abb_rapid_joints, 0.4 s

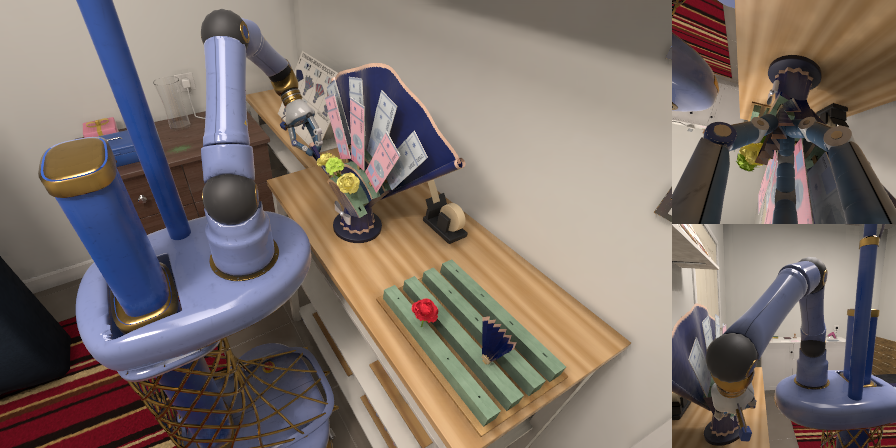R joints -69 37 -17 91 -20 85 69, 385 259 202, 10 -66 -74, 98 -8 20, 6, tips 0 -16 146, 6 6 144, -6 6 144. Torso joints 593. Base. Camera -6 -645 754, 34 68 -65, 89 -46 -2
MoveAbsJ [-68.9,36.6,-17.0,90.9,-19.9,84.5,69.1], vmax, fine, tool0;
g_MoveTo 5.9;
Set_thumb [0.0,-15.8,146.4];
Set_index [6.1,6.0,144.2];
Set_middle [-5.9,6.1,143.8];
Set_torso [593.0];
Set_base [0.0,0.0,0.0];

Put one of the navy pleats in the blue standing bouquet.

MoveAbsJ [-68.9,36.6,-16.9,90.6,-19.8,84.7,69.1], vmax, fine, tool0;
g_MoveTo 6.9;
Set_thumb [0.0,-17.0,146.4];
Set_index [7.2,6.6,144.3];
Set_middle [-7.1,6.7,143.8];
Set_base [0.0,0.1,0.0];
